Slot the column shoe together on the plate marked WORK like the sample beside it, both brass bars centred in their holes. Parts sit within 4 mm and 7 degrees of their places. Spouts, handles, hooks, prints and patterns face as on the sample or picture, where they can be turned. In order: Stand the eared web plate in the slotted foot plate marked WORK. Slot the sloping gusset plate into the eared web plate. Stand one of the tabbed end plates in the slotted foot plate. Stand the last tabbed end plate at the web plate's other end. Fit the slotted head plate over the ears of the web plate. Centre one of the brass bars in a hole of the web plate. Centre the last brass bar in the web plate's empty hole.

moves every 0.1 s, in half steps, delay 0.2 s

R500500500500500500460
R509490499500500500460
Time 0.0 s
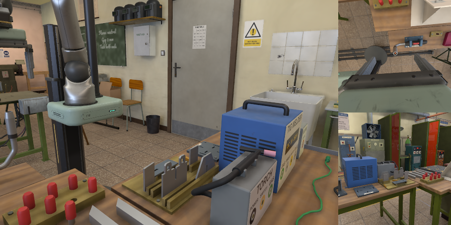C514 R391516401500600500436500423110e394430487

R521476495500498500460
R552480491500488500460
R590498482500474500460
R612518476500458500460
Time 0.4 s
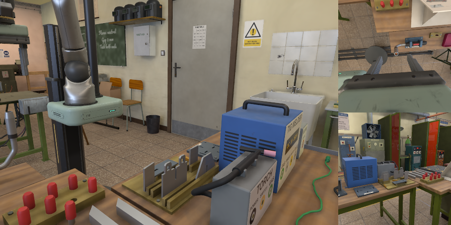C514 R394513400500600500437500422070e394430488

R618532475499442498488
R618540477499430498500
R618546477497426499500
R617548476497426499500
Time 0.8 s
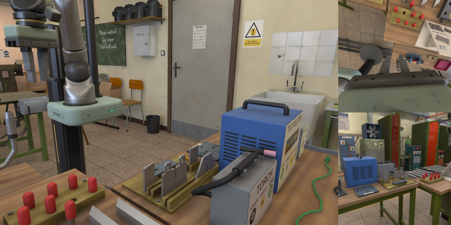C514 R419518396500600500469500405024e400433482

R615548477499426498500
R615550477497426499500
R615550477496428498500
R615550477497432499500
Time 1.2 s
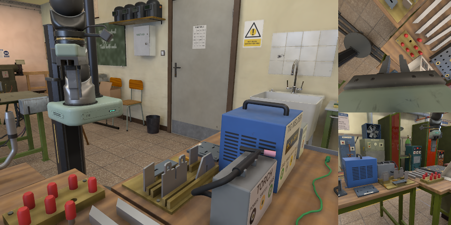C514 R445528391501600499526499403024e408441471

R612550476497438499500
R615552477497454499500
R613552478499474498500
R615554477499488498500
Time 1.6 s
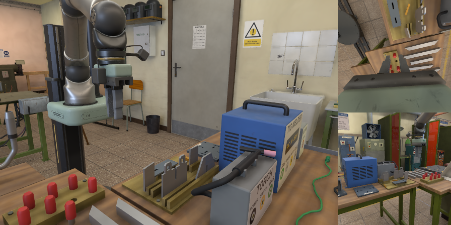C514 R473541385502600498571498430024e422458458

R612554476
R598552481
R578546483
R551534487
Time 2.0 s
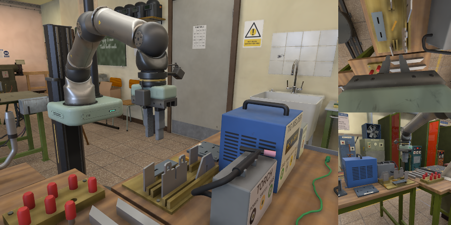C514 R497553381502600498575497434024e439483451

R527524494
R508510497
hold
hold
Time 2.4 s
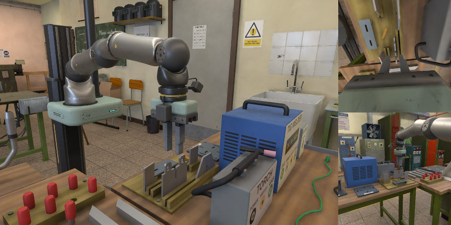C514 R505558379502600498575497434024e446498451

R500500500
hold
hold
R498492497502522496511
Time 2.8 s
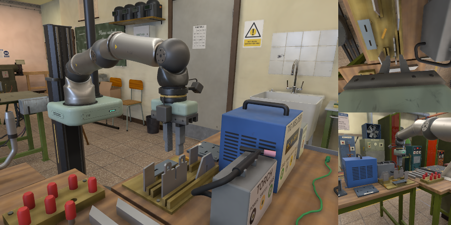C514 R505559379502600498575497434024e446498450

R497486495504546492500
R495486493506562491500
R496492491507568493500
R495498489507570493500
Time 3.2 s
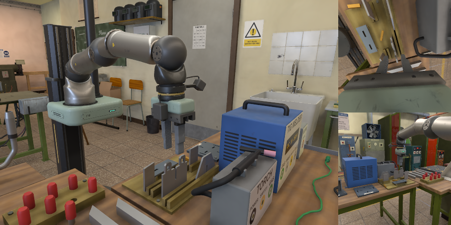C514 R504557379506600499557496418035e445497450

R495502489506572491500
R495500489503572491500
R495504489503572491500
R495504489502572492500
